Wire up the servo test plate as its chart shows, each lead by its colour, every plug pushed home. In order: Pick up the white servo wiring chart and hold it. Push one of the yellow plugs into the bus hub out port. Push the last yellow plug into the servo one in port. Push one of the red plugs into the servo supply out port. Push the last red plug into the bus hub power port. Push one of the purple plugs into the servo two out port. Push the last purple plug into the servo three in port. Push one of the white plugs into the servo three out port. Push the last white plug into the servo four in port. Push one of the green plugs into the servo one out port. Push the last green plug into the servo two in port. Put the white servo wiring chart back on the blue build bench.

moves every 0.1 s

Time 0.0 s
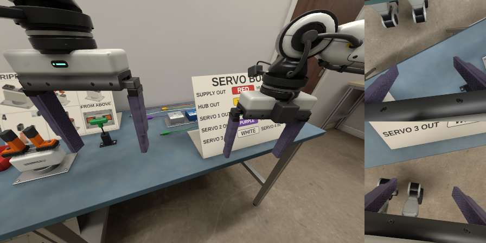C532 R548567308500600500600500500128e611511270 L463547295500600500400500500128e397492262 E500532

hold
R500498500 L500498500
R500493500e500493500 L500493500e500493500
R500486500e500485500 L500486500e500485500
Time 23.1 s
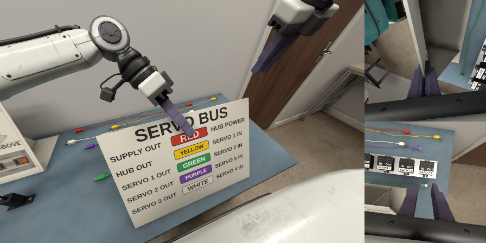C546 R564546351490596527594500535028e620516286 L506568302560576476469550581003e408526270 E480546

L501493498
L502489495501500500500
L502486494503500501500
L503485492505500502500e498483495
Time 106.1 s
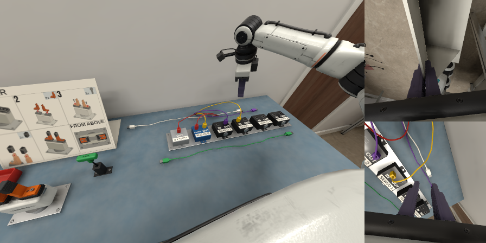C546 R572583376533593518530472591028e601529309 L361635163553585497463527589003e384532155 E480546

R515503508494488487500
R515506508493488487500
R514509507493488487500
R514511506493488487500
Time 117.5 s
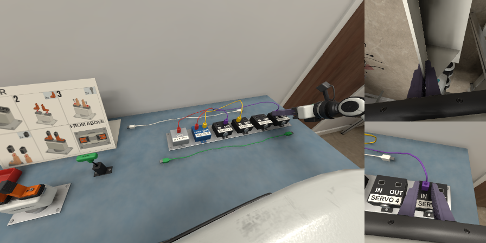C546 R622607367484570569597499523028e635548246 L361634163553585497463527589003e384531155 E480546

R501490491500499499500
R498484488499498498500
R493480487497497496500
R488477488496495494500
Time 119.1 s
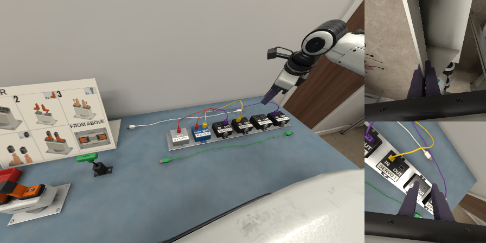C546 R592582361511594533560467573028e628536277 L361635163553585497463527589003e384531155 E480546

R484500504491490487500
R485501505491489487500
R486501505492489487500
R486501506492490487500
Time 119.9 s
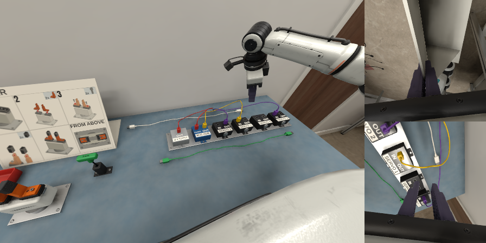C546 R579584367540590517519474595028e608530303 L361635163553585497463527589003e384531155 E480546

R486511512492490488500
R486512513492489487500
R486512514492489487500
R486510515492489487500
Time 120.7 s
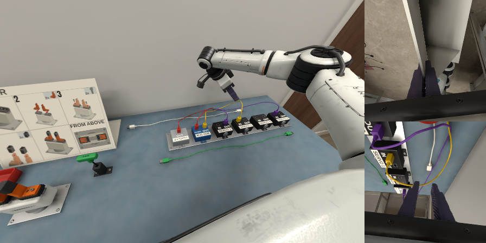C546 R567592380567573514483497598028e578532319 L361635163553585497463527589003e384531155 E480546

R493501508497495495500
R496501505498497497500
R499501503
hold
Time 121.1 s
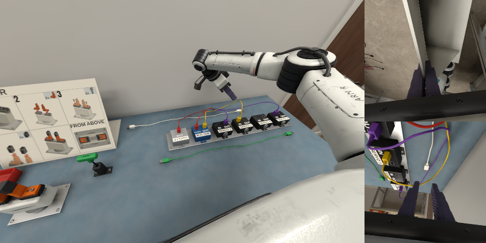C546 R566592382569571514479501598028e572533321 L361635163553585497463527589003e384531155 E480546

hold
R510500499500500500495
R522499498
R538499497500501500500
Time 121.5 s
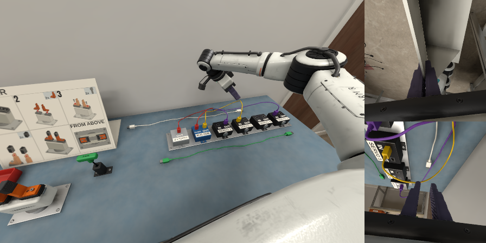C546 R570592382569571514479501598022e576533320 L361635163553585497463527589003e384531155 E480546

R548500496e537495488
R545506495500501500500
R535514496
R521526498
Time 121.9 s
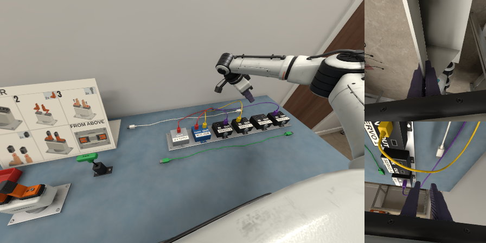C546 R590596380570571513481501598023e590533315 L361635163553585497463527589003e384531155 E480546

R509534499
R503537499
R501536500
R499527506
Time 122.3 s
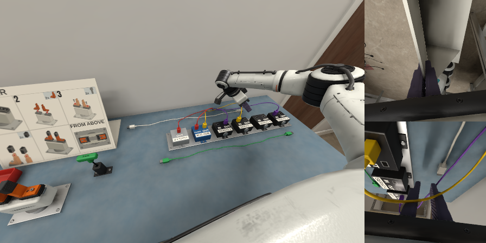C546 R591610379570570513481501598023e590540315 L361634163553585497463527589003e384531155 E480546

R497517511
R495509515
R494504516
R493505512
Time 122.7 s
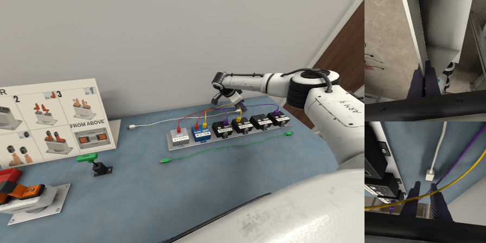C546 R589616386570571513481501598023e582543318 L361635163553585497463527589003e384531155 E480546

R492507506
R491509501
R490509498
R491507498
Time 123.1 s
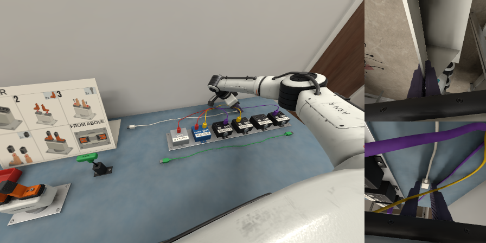C546 R585619386570570513481501598023e578546319 L361634163553585497463527589003e384531155 E480546

R494504499
R497502499e497496501
R498502499500500501500e499497501
hold
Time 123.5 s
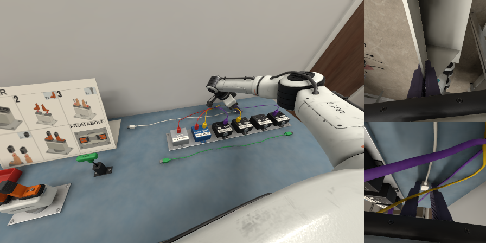C546 R584620386570570513481500598023e577545320 L361635163553585497463527589003e384531155 E480546

R499501500500500501477
hold
hold
hold
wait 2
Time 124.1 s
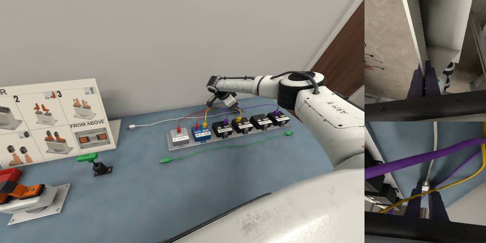C546 R584620386569571513481500598015e577545319 L361634163553585497463527589003e384531155 E480546

R497498500
R495493499
R492484497
R490477496500501501500
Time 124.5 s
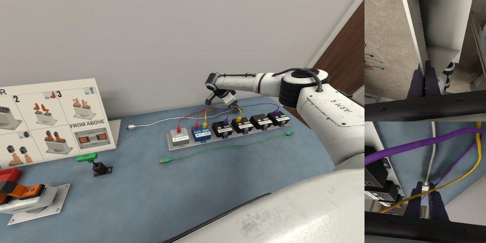C546 R581615385569571514481500598015e578543319 L361634163553585497463527589003e384531155 E480546

R491469493502503503500
R496463490504506506500
R503461487505508509500
R509462486506509510500
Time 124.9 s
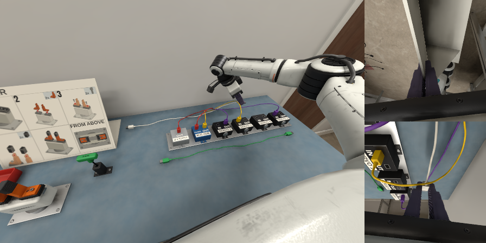C546 R580598381562577513490491599015e586536317 L361634163553585497463527589003e384531155 E480546

R512467486507510511500e533483484
R514472486507511513500e533487482
R515478487507511513500e531491481
R515483488508511513500
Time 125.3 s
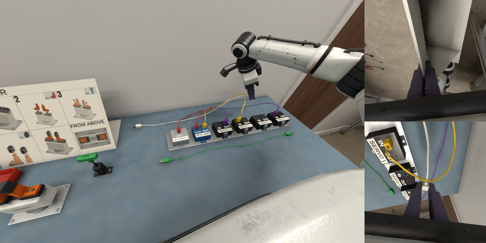C546 R585588375550585514506480598015e601530309 L361635163553585497463527589003e384532155 E480546

R513487489508511513500
R513491490508511513500
R514494492508511513500
R513496493508511513500
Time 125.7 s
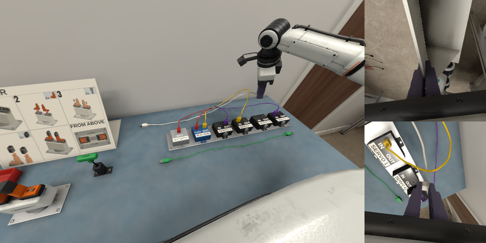C546 R592583370533592519530471591015e613531299 L361635163553585497463527589003e384532155 E480546

R513498494508511513500
R514499496508511513500
R514500497508511513500
R514501497508510513500
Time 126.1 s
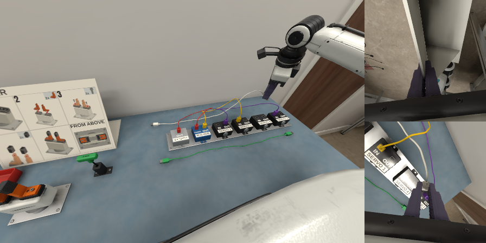C546 R598583369518595527551468580015e622533288 L361635163553585497463527589003e384531155 E480546

R515500498508510513500
R516500499508511513500
R517502500509511513500
R518503501509511513500
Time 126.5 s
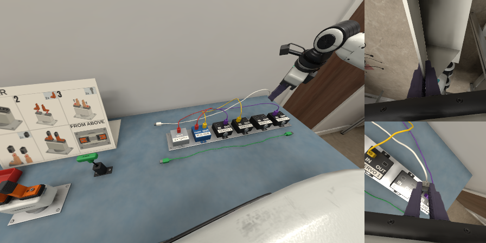C546 R605583368504593537570471565015e629536276 L361635163553585497463527589003e384531155 E480546

R518505501508510513500
R520507501508510513500
R521510501509511513500
R522512502509511513500
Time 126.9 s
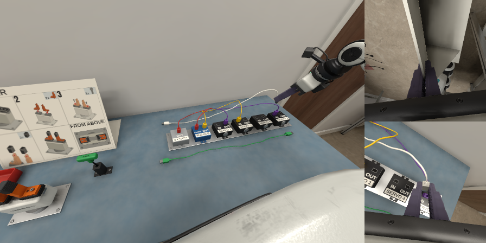C546 R613586369494588547583478551015e633539264 L361635163553585497463527589003e384531155 E480546

R523513502509511513500e505508474
R525512502509511513500e504509476
R525511502508510513500e503508479
R525511502508510512500e502507483
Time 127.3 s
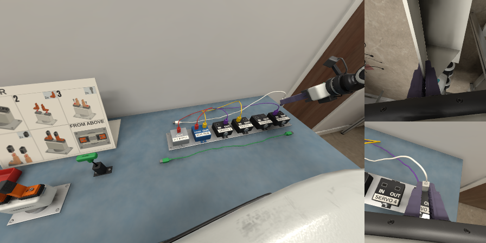C546 R625591370485578561594492533015e635541254 L361634163553585497463527589003e384531155 E480546

R522514502507508510500e501507488
R517516502505506507500e500505492
R512517501503505505500e500504496
R507516500502503503500e500503498
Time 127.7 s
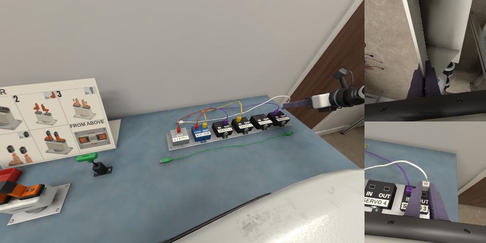C546 R632599370483572568597500524015e635544250 L361634163553585497463527589003e384531155 E480546

R503513499e500502499
R501508500e500500501
R500505500e500500501
Re500500501
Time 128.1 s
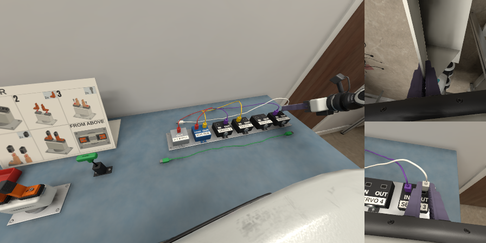C546 R632602370483571568597500523015e635545250 L361634163553585497463527589003e384531155 E480546

hold
hold
R500502500
R499504499
R500505499
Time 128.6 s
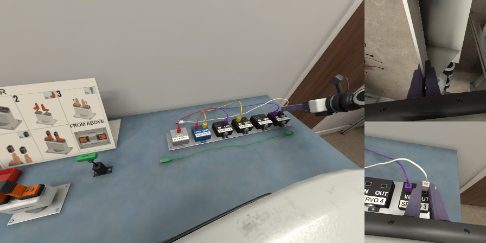C546 R632603370483571568597500523015e635545250 L361634163553585497463527589003e384531155 E480546

R500506499
R500506500
R500505501
R500505500
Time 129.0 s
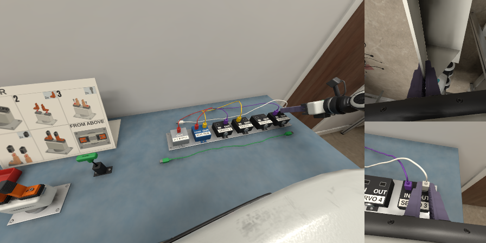C546 R632605370483571568597500523015e635545250 L361634163553585497463527589003e384531155 E480546

R500505500
R500507500
R500508500
R500509500
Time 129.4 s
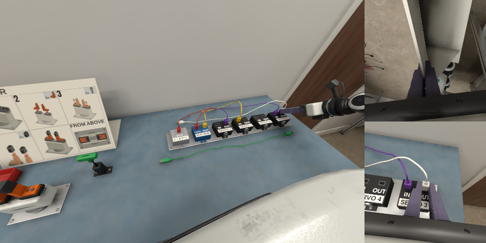C546 R632607370483570569597500523015e635545251 L361634163553585497463527589003e384531155 E480546

R500509500
R500511500
R500512500
R500514500
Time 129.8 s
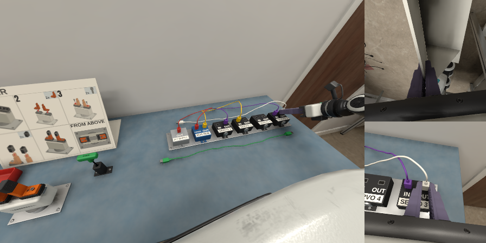C546 R632608370483570570597500523015e635545251 L361635163553585497463527589003e384531156 E480546

R500513500
hold
hold
R500506500499500500500
R500501500499500500513
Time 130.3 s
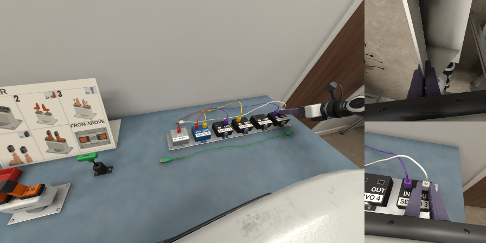C546 R632608370484570570597500523015e635545250 L361635163553585497463527589003e384531155 E480546

R500500500
hold
hold
hold
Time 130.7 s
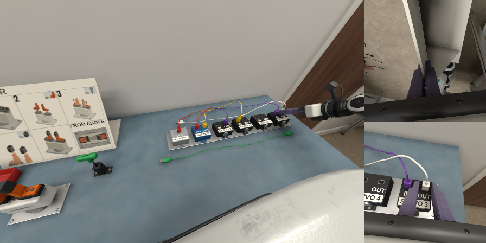C546 R632608370484570569597500523028e635545250 L361634163553585497463527589003e384531155 E480546

hold
hold
R501496497
R502492493
R501488489499501501500
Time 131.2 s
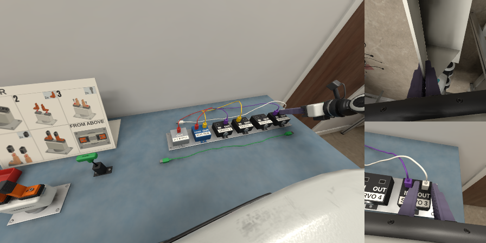C546 R632606369484570569597500523028e635545248 L361634163553585497463527589003e384531155 E480546

R499483487498502502500e500502487
R495479487495504503500
R490476489492505505500
R484477492489507506500
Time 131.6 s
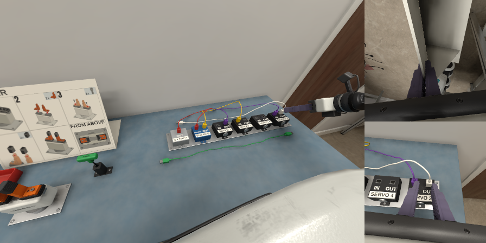C546 R630598363484574565598506517028e635545244 L361635163553585497463527589003e384532155 E480546

R479479496488509507500
R476481498487510508500
R474483498486510509500
R472486497486510509500
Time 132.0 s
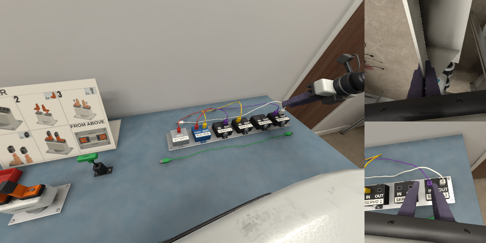C546 R620589361483584552598520500028e635541252 L361635163553585497463527589003e384532155 E480546

R472488497486510509500
R471490497486510509500
R470492497486510508500
R468494496486510508500
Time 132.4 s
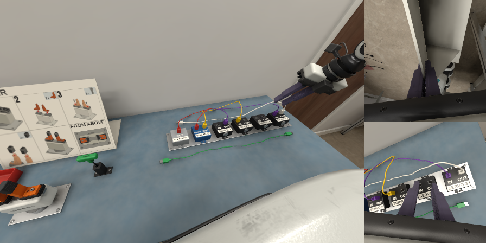C546 R608584360479590538594529482028e633538263 L361635163553585497463527589003e384532155 E480546

R467496496487510509500
R466498497487510509500
R465500497486510508500
R465501497486510508500
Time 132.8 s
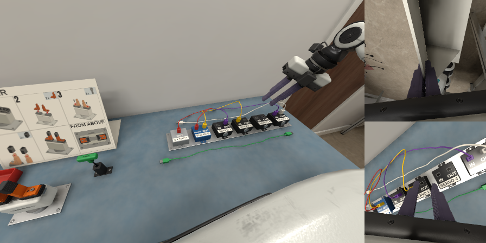C546 R592583358471594520584535458028e630537274 L361635163553585497463527589003e384532155 E480546

R464501497487510509500
R463500498487510509500
R462500500486510508500
R461501501486510508500
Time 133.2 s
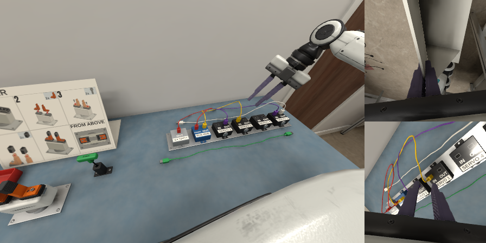C546 R575583357462592506571534438028e625536284 L361635163553585497463527589003e384532155 E480546

R461503501487510509500
R461505501487510509500e488498518 Le501500500
R461507503487510509500e486498519
R460508506487511509500
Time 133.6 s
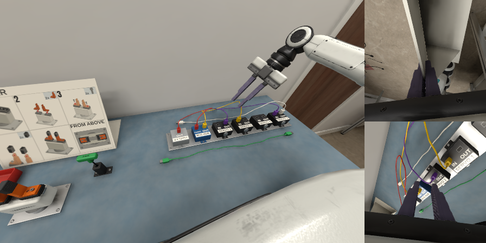C546 R557585358450586494556527422028e619535293 L361635163553585497463527589003e384531155 E480546

R459512506487511508500
R459512506487510508500
R460511508487510509500
R461509510487510509500
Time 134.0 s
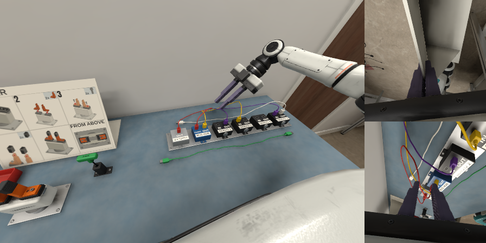C546 R539590361438577486540515409028e611538302 L361635163553585497463527589003e384531155 E480546

R462506511488510508500
R466503510490509507500
R473502509491507506500e484504511
R481502507494505504500
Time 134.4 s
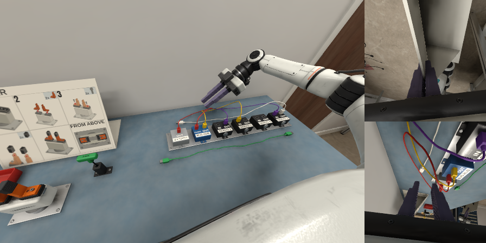C546 R524592365428567482526502404028e602542309 L361635163553585497463527589003e384531155 E480546

R488501505496504503500
R494500502
hold
hold
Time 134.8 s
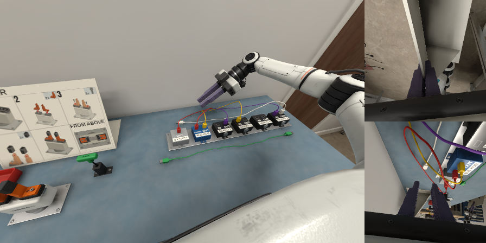C546 R521592367426564482523499403028e600542310 L361635163553585497463527589003e384531155 E480546

hold
R489501498501500499500
R475502495501500498500
R461503493500500497500
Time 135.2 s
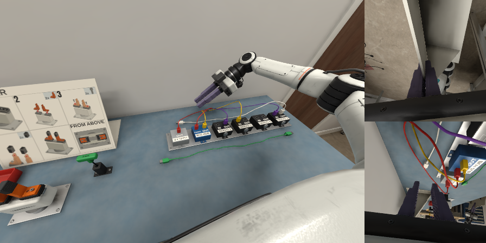C546 R515592366426565483523500403028e599542310 L361635163553585497463527589003e384531155 E480546

R452504491501500497500
R448505490501500496500e477496512
R451507491501500496500e474495513 Le500502499
R463515494e478501510
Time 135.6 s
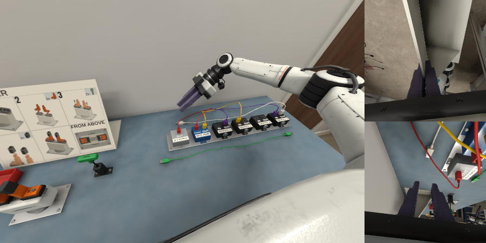C546 R496595362430569483523499403028e588542316 L361635163553585497463527589003e384532155 E480546

R477524496501500499500
R490532498
R497537499
R501536500
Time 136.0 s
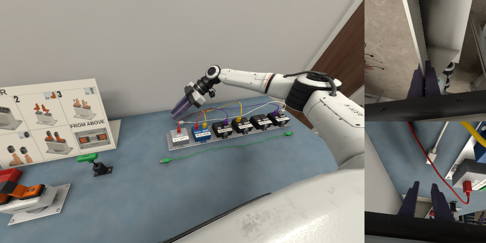C546 R487608360431571483523500403028e584547317 L361635163553585497463527589003e384532155 E480546

R504531501
R510522502
R515513501
R518507502
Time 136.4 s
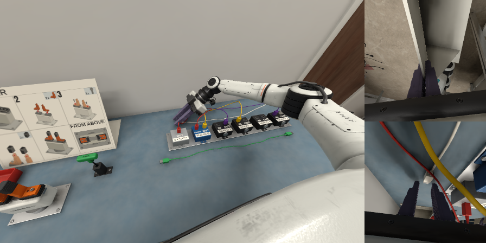C546 R491618361431570483523500403028e584552316 L361635163553585497463527589003e384532155 E480546

R517505502
R514504501
R511503501
hold
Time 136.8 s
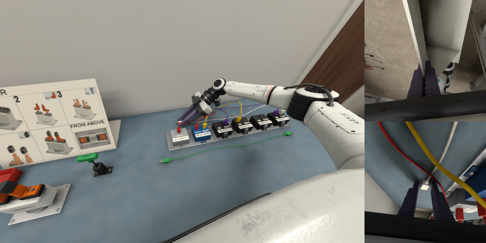C546 R497620361431570484523500403028e588553315 L361635163553585497463527589003e384532155 E480546

hold
R502502500500500499472
hold
hold
hold
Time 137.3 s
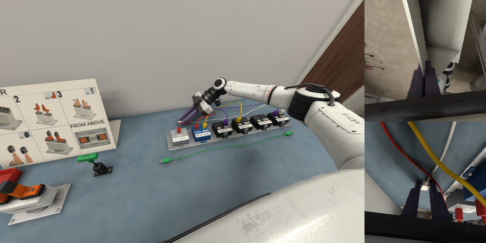C546 R497620361431571484523500403015e588553315 L361635163553585497463527589003e384532155 E480546

R501502500
hold
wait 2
R504497501e501495501
R508491502e505490500
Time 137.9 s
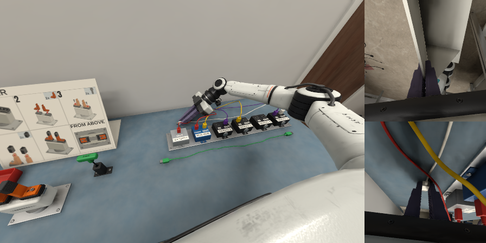C546 R498620361432571483523500403015e588552315 L361635163553585497463527589003e384532155 E480546

R512482502
R517475501501498499500
R523468500504496498500
R527463497506494496500
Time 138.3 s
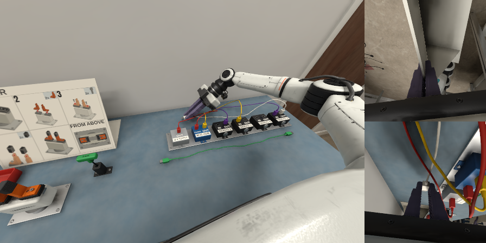C546 R506609362433573484526503403015e594546313 L361634163553585497463527589003e384532155 E480546

R530462494508493495500
R532463493510491494500
R533468492511490493500
R534473492511489492500
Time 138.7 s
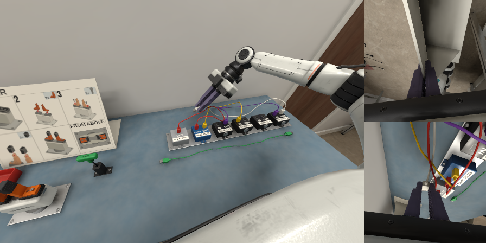C546 R518594360440579488536513408015e604537307 L361634163553585497463527589003e384532155 E480546

R535479494512489492500
R535484495513489491500
R535488496512489491500e516489484
R535490497512489492500e515492485
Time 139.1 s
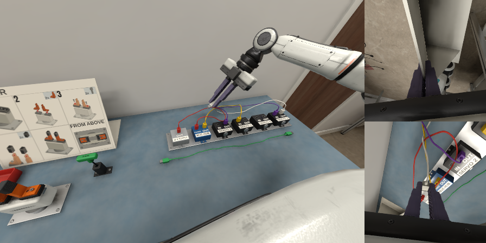C546 R535585357454589496555525420015e612533300 L361634163553585497463527589003e384532155 E480546

R535493498513488492500
R534496499513489492500
R533498500512489492500
R533499501513489491500
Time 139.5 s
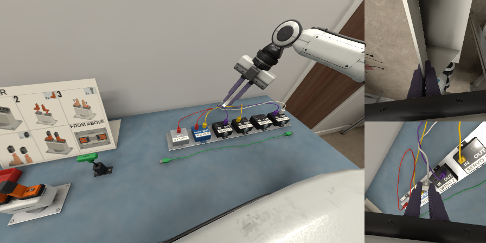C546 R549583356463593506569532435015e619533292 L361635163553585497463527589003e384532155 E480546

R533500502513489491500
R531500503513489492500
R530500504513489492500
R529500504513490492500
